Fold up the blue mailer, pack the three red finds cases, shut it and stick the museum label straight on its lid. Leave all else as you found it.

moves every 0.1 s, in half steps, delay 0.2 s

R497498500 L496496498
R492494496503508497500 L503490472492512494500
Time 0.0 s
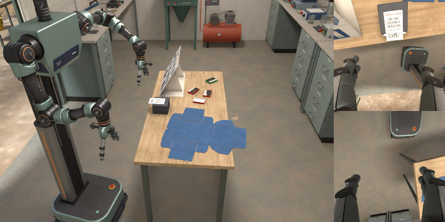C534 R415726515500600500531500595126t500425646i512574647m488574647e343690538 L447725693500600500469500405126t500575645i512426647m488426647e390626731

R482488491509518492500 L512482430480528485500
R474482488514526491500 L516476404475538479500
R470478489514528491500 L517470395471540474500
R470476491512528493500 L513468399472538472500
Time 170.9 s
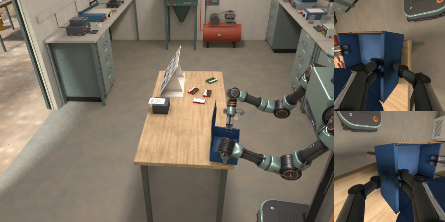C534 R584770595484580443478441423012t500485646i512513647m488514647e668744611 L568770538516581557478559422010t500515646i512487647m488488647e633743486

Li500508497m500510496
hold
hold
hold
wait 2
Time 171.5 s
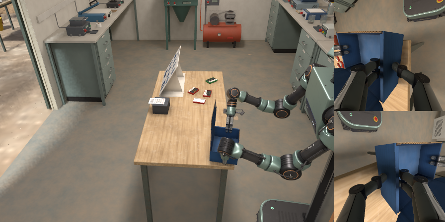C534 R584770595484581443478441423010t500486645i512513647m488513646e668744611 L568770538516581557478559422009t500514645i512487647m488488647e633743486

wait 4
R500496497
hold
hold
hold
R497488497 L502488499
R493478495498498501500 L497480497
R474478488498496501500 L485480491500496500500
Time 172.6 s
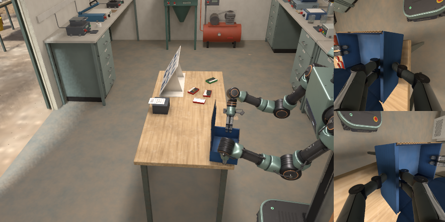C534 R584770595484581443478441422010t500486645i512512646m488513646e667744610 L568770538516581557478559422009t500514645i512488647m488488647e633743486

R456488482500494500500 L474486485500494500500
R443492477500492500500 L464492478503492500500
R437494474498490501500 L458494475503490500500
R437496474498490501500 L457496473501490502500
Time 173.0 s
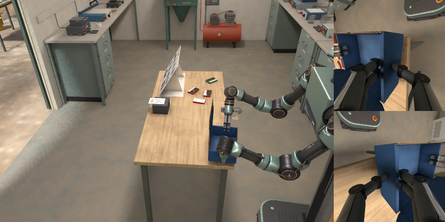C534 R577767592486580442481441422010t500486645i512512646m488513646e657741607 L564767535514581557481558421009t500514645i512488646m488489647e628742483

R438496476501490502500 L456494474501490502500
R438494476501490502500 L456494474500490500500
R441494476500492500500 L458494475500490500500
R467496485500494500500 L476496483
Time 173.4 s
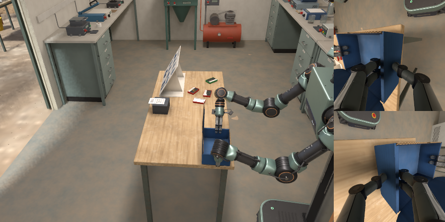C534 R561766587491580441488441421009t500486645i512512646m488513646e642733602 L552766529510581558487558420009t500514645i512488646m488489647e622739478

hold
R503498500 L503496500501498502500
hold
hold
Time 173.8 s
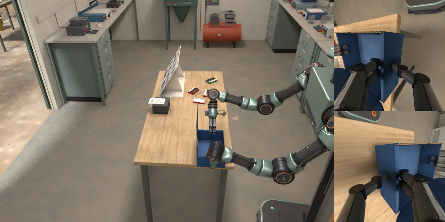C534 R556766585493581441490441420009t500486645i512512646m488513646e637729600 L549766526508581558490559420009t500514645i512488646m488489647e620738476

B500499500
B500493500
B500482500
B501468500
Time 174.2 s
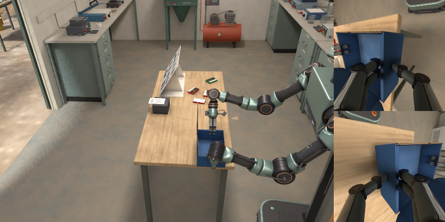C534 R556766586493581441489441420009t500486645i512512646m488513646e638729601 L549766527508581559490559420009t500514645i512488646m488489647e620738477

B501456500
B501448500
B501441500
R503496500498500501500 B501439500
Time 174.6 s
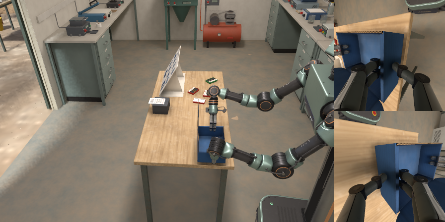C534 R559766600493581441489441420009t500486645i512512646m488513646e641729619 L552766542508581559490559420009t500514645i512488646m488489647e624738495

B501439500
B501442500
B501447500
B501456500
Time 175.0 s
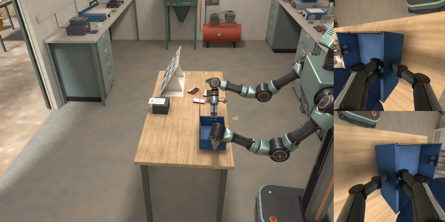C534 R566766630493580441490440420009t500486645i512512646m488513646e647729645 L558766571507581558490559420009t500514645i512488646m488489647e629738521

B501466500
R501496492t500509497i500491497m500492497 B500479500
B500492500
hold
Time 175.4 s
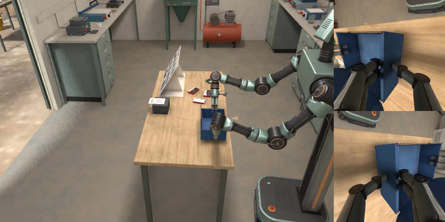C534 R569766645492580441490440421009t500486645i512512646m488513646e650729660 L561766587507581558490558420009t500514645i512488646m488489647e632738536

hold
hold
hold
hold
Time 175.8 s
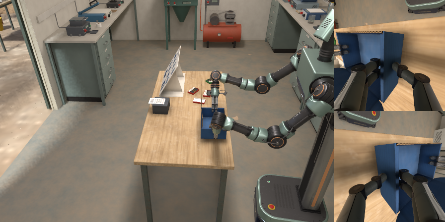C534 R569766644493581441490441420009t500486645i512512647m488513646e650729660 L561766586507581558490559420009t500514645i512488646m488489647e632738536

hold
hold
hold
R502504499 L502504499
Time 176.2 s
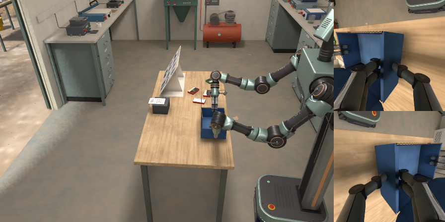C534 R569766645493580441490441420009t500486645i512512647m488513646e650729661 L561766587507581558490559420009t500514645i512488646m488489647e632738536

R503510500 L503510500
R503512500 L503512500
R503510500 L502510499
R503510500 L502512499
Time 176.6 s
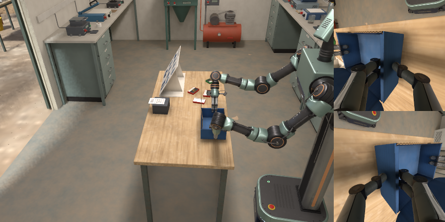C534 R569767645493580441490441420009t500486645i512512647m488513646e650729660 L561767587507581558490559420009t500514645i512488646m488489647e633738536

R503510500 L503512497
R503506500
hold
hold
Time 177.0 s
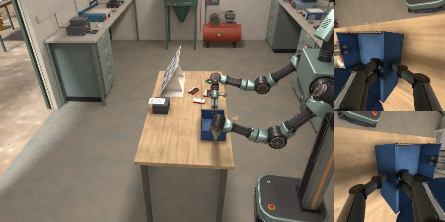C534 R569770645493580441490440420009t500486645i512512647m488513646e650729660 L561770587508581558490559420009t500514645i512488647m488489647e633738536

L502498499
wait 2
R504496499500500500500t500505498i500495498m500496498 L503496500t500495498i500504498m500505498
Rt500501500i500499500m500499500 L506496501t500501500i500501500m500501500
R506496498t500498500i500502500m500502500 L506496501t500502500i500498500m500499500
R506494498t500497500i500503500m500503500 L506494501t500503500i500497500m500497500
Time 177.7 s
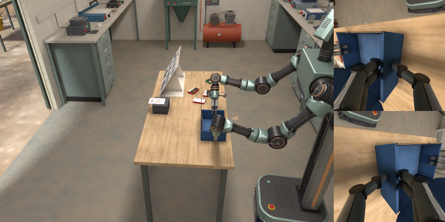C534 R569770645493581441490441420010t500486645i512513647m488513646e651729660 L561770587507581558490559420009t500514645i512488647m488488647e634738536

Rt500496500i500504500m500504500 L506494501t500503500i500496500m500496500
R504492499t500492500i500509500m500508500 L506494501t500507500i500492500m500490500
R507482499493500501500t500484500i500516500m500516500 L506482498507500499500t500516500i500484500m500483500
R507470502487500503500t500478500i500522500m500522500 L506468495512500498500t500522500i500478500m500477499
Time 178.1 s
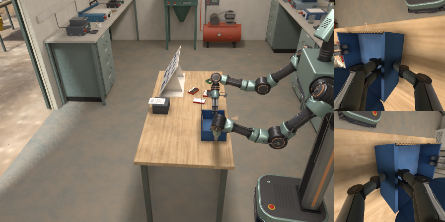C534 R570770645493580441490441420017t500482646i512516647m488517646e651730660 L562770587507581558490559420017t500518645i512484647m488485647e634739536

R509462505484500503500t500474500i500526499m500527500 L506462492516500497500t500526500i500473500m500474499
R512460508481500502500t500473500i500528499m500528500 L510460490519500498500t500527500i500472500m500472499
R519458520474500503500t500472500i500528500m500527500 L514458476526500497500t500526500i500471500m500472500
R527454532467500504500t500482500i500522500m500521500 L518454462533500496500t500520499i500478499m500478499
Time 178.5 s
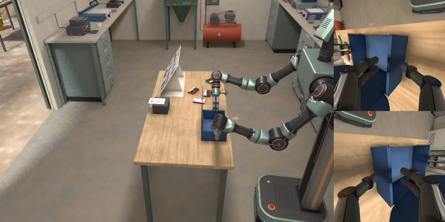C534 R571763646491574433490433426066t500458646i512540647m488541647e653730664 L563763586508575566491567426065t500543646i512460647m488460647e634739530

R530450540463500505500t500488499 L519450454539500497500t500511499
R529452538463500505500t500494499 L520452455537502495500t500506499m500494499
R519470523477500503500 L514472473523502497500t500503500
L505490491
